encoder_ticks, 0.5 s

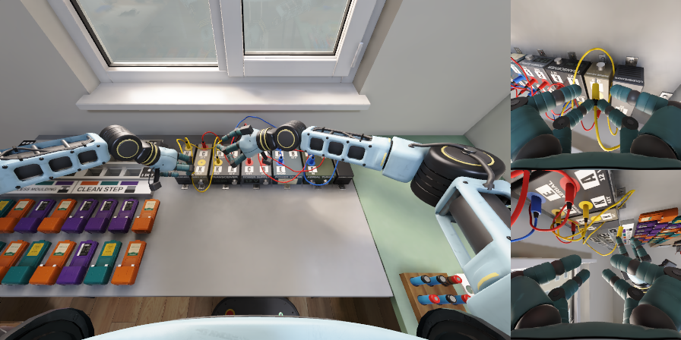R joints 74 27 -93 86 100 -21 -117, 555 92 186, 30 81 -50, -94 34 0, 33, tips 19 -24 109, 19 25 109, -19 17 131, -19 -17 131. L joints 90 65 -111 105 90 -41 -55, 516 228 119, 31 -36 -88, 10 93 -35, 32, tips 19 24 109, 19 -24 109, -19 -10 131, -19 9 131. Torso joints 724. Base. Head 0 53. Camera 128 1 636, 60 0 -80, 0 -100 0
2894,2353,989,3024,3185,1812,722,33,19,-24,109,19,25,109,-19,17,131,-19,-17,131,3074,2782,782,3239,3074,1578,1424,32,19,24,109,19,-24,109,-19,-10,131,-19,9,131,724,0,0,2048,2048,2651

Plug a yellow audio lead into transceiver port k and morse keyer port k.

2894,2353,989,3025,3185,1812,722,32,19,-24,109,19,24,109,-19,17,131,-19,-17,131,3088,2664,760,3202,2816,1568,1476,32,19,24,109,19,-24,109,-19,8,123,-19,-8,123,724,0,0,2048,2049,2651
